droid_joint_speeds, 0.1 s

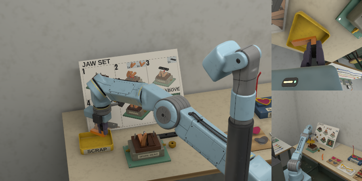R joints -31 67 17 34 -45 98 -125, 640 411 895, -1 0 -100, -71 -71 1, 12. Torso joints 464. Base. Camera -777 531 1877, 85 -15 -50, -20 -98 -4

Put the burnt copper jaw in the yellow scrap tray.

[0.06, -0.07, 0.06, 0.42, 0.11, -0.52, 0.30, 1.00, 0.000, 0.000, 0.000, 0.00]
